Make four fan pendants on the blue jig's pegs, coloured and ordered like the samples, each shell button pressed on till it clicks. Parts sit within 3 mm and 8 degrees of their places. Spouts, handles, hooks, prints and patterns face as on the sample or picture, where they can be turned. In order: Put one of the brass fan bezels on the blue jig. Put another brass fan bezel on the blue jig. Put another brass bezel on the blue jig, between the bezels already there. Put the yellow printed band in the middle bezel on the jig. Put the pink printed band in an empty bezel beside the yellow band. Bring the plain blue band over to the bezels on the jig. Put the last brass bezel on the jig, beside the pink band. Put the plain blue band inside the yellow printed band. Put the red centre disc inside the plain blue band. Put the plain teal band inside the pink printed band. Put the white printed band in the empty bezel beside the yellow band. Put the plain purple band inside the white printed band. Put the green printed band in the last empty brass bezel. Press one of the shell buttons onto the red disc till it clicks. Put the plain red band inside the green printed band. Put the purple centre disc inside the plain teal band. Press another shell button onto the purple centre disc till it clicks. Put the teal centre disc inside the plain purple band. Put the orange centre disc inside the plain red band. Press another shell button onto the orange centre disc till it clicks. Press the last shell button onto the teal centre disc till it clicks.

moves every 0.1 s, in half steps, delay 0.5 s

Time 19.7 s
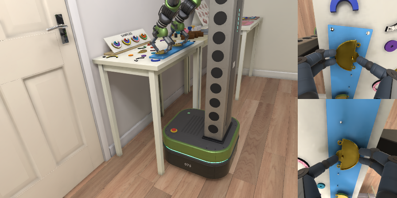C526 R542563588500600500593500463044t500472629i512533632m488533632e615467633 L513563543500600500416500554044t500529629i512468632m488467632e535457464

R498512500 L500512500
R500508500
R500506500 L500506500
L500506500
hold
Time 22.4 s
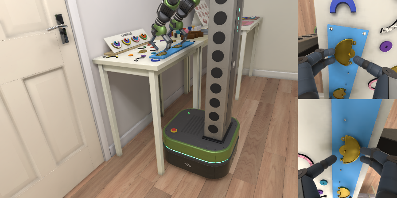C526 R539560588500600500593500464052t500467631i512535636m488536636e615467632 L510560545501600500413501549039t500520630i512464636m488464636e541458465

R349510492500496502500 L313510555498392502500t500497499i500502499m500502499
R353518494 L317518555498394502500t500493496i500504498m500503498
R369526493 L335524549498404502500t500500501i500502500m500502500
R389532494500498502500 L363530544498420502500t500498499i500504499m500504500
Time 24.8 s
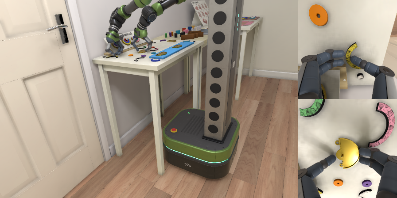C526 R482568585501600500594499467051t500465632i512533633m488534633e571472603 L440568566501600500433500426013t500515629i512485631m488485631e511471531

Li500505500m500505500
Rt500503499 Lt500495500i500505500m500505500
Rt500505500i500500501 Lt500495500i500505500m500505500
Rt500505500 Lt500500501i500501500m500501500
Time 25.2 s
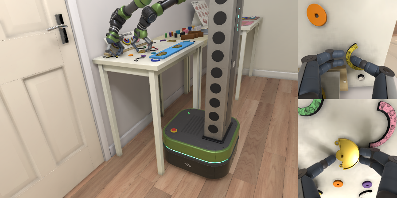C526 R482568585501600500594499467051t500465632i512534632m488534632e571472603 L440568566500600500433500426012t500515629i512486631m488485631e511470531

Rt500501500i500499500m500499500 Lt500497497i500503497m500503497
Rt500504498i500495499m500496499 Lt500497497i500504497m500504497
Rt500503498 Lt500495497i500505497m500505497
Lt500494497
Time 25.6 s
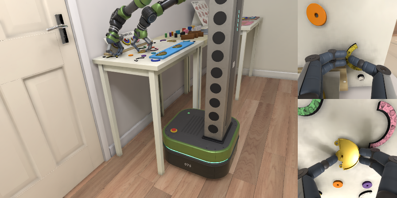C526 R482569585501600500594499467046t500470630i512533631m488534632e570472603 L440568566500600500433500426002t500510630i512491631m488491631e511470531

Li500506497m500506497
Lt500493497
Rt500504498
Lt500492495i500507496m500507496
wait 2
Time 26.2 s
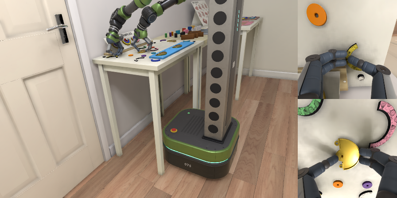C526 R482569585501600500594499467045t500471629i512533631m488533631e570472603 L440568566500600500433500426001t500509629i512491631m488491631e511470531

R502490502 Lt500491494i500509495m500509495
R502476500
R506460500
R512448495500502502500
R531444488500504500500t500506498
R551446478500508500500
R582458464500512500500t500507497i500494498m500496499
R607470455500516500500
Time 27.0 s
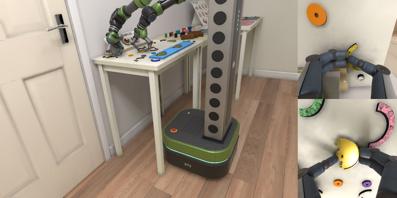C526 R482567585501600500594499467044t500471629i512533632m488533632e571472603 L440568566500600500433500426001t500509629i512491631m488491631e511471531

R627486445500520500500t500508497i500493498m500494499
R636498443500522498500
R638508442500522498500
R633516445500520498500t500509496i500492497m500493498
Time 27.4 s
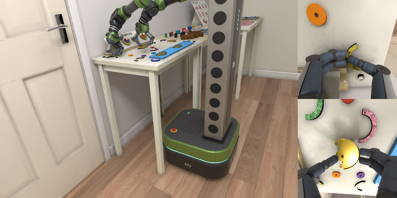C526 R487559583500600500594500465044t500472629i512533632m488533632e578473605 L440568566500600500433500426001t500509629i512491631m488491631e511471531

R617524452500518498500
R593528460498514498500t500510496i500491497m500492498
R564526472498510498500t500511496i500490497m500491498
R541522483
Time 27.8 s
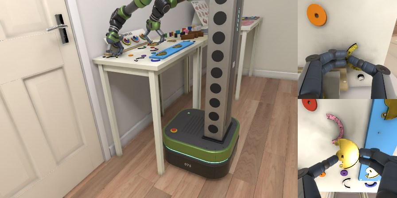C526 R506557574500600500589500455044t500472629i512533632m488533632e589474610 L440568566500600500433500426001t500509629i512491631m488491631e511470531

R522514493500504498500
hold
R504502498
hold
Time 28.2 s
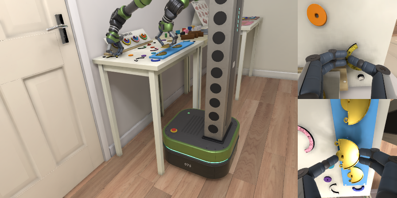C526 R523560567501600500585499447044t500472629i512533632m488533632e594473615 L440568566500600500433500426001t500509629i512491631m488491631e511470531

hold
hold
R502506498
R502510498500500502500
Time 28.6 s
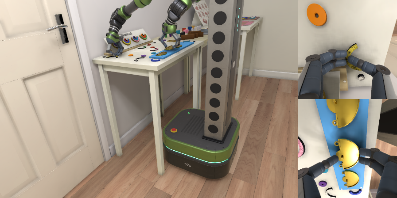C526 R527562566501600499583499445044t500472629i512533632m488533633e594473615 L440568566500600500433500426001t500509629i512491631m488491631e511470531

R502514498
R502514498
R502512498
R502510498
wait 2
